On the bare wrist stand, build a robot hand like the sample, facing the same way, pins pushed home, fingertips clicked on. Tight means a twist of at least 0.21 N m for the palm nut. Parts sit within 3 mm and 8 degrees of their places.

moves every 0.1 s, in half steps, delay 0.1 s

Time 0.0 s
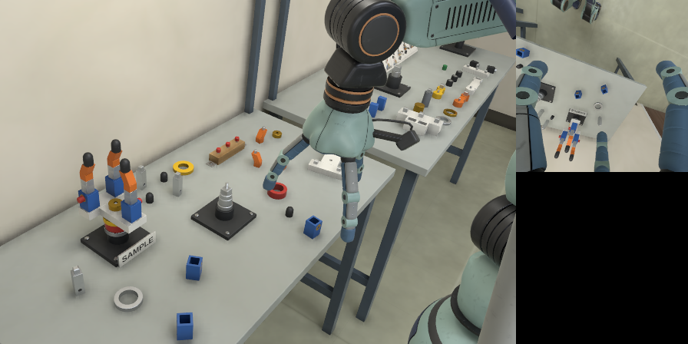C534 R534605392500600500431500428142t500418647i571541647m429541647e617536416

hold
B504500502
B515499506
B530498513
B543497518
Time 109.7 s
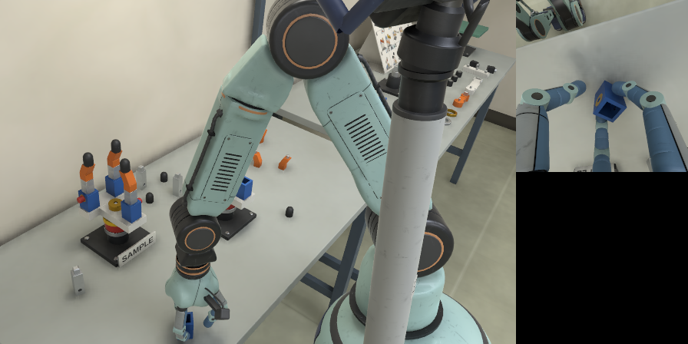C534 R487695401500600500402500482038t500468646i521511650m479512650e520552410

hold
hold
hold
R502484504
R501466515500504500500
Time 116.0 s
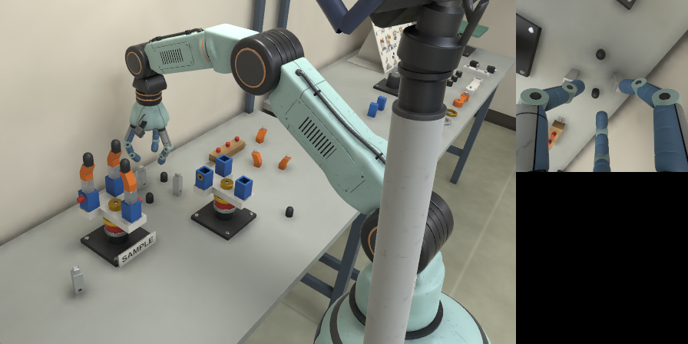C534 R448673508501600499418501557052t500466646i529517647m471517647e511582456

R481534515503488501500
R492528506
R496514502501500502500
R498504501
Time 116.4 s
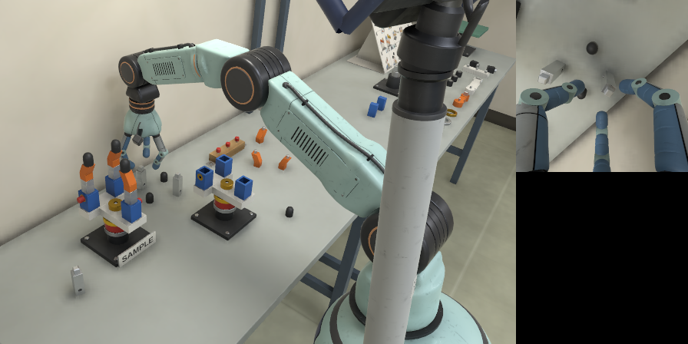C534 R443681511501600500410501544052t500466646i529517647m471517647e507592459

hold
hold
R500514500t500504500i495497500m505497500
R498528501
R498536501t500504500m505497500
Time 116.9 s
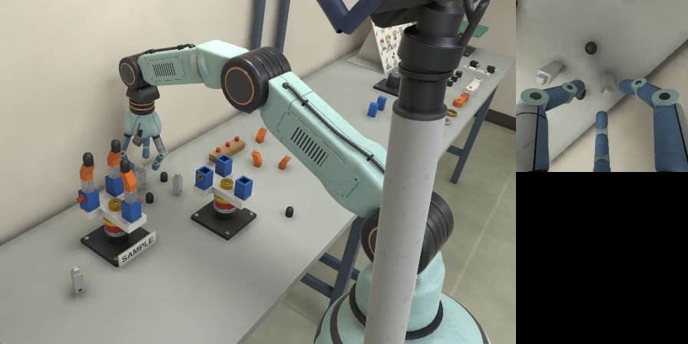C534 R442682511500600500410500545051t500467646i529517647m471516647e507593459

R498536501t500504501i496498500m504498500
R500530500t500502500i497498499m504498499
R500522500t500508498i489494496m511494496
R500512500t500502500i499500500m501500500
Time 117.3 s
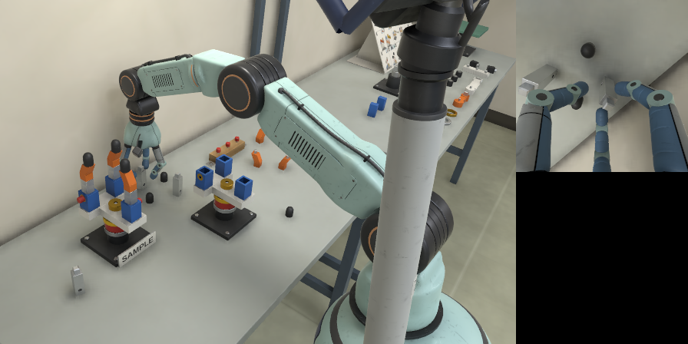C534 R442689512500600500410500545039t500472647i524513647m477513647e506597460

Rm498501501
hold
hold
Ri496497501m505497501
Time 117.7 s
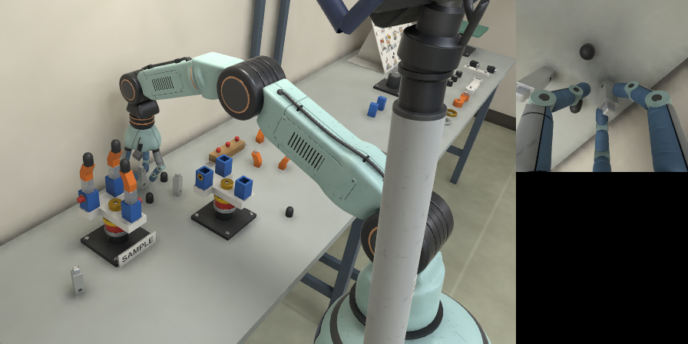C534 R442691512500600500411500545034t500474647i521512646m479512646e506597461

Rm505497501
hold
Ri495497501m506497500
Ri494497500m506496499
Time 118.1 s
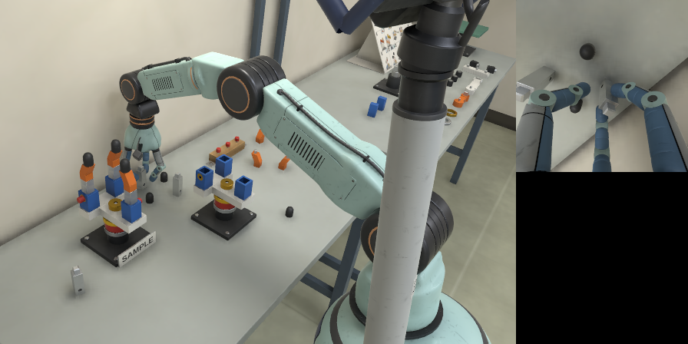C534 R442691512500600500410500545030t500474647i519510647m482510648e506597461

Ri494497499m507496499
Ri492496498m508496498
Ri492497498m509497498
hold
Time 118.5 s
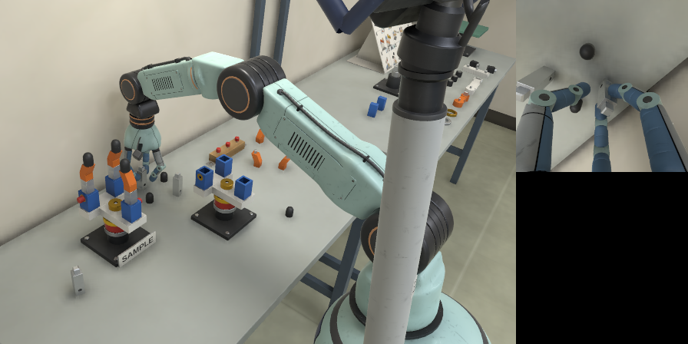C534 R442691512500600500411500545025t500474647i516508648m485507648e506597461

Rm508499497
hold
hold
R500484500
R500462500
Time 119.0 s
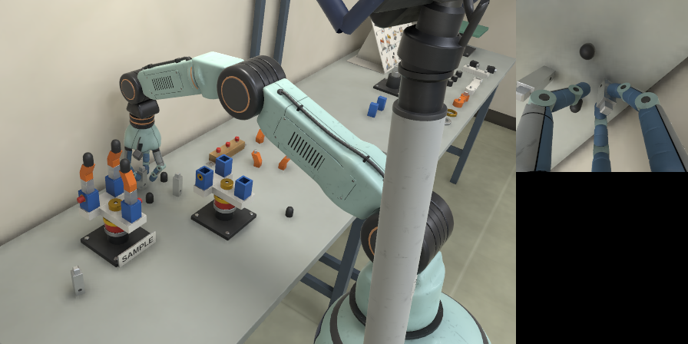C534 R442690511500600500411500545024t500474647i516507649m485506648e506597461

R502438499500502500500
R507424496500504500500
R521410493497520499500
R541402488492540497500
